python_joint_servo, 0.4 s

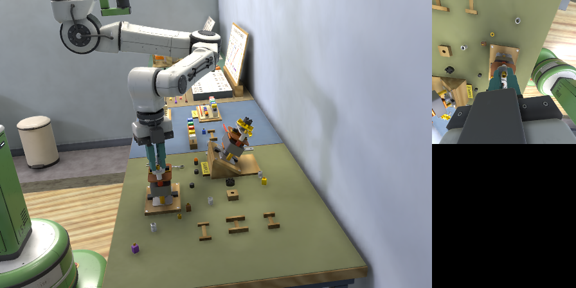R joints -3 80 98 118 -77 -87 -45, 526 -303 137, 0 0 -100, -94 -33 0, 16. Torso joints 434. Base. Camera 606 -1280 608, 8 91 -40, 99 -11 -6
arm.servo_j([-0.045, 1.392, 1.716, 2.055, -1.342, -1.527, -0.791])
arm.gripper.move(0.016)
torso.move(0.434)
base.move(0.000, 0.000, 0.000)

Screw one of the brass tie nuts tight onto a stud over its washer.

arm.servo_j([-0.060, 1.301, 1.652, 2.056, -1.293, -1.627, -1.636])
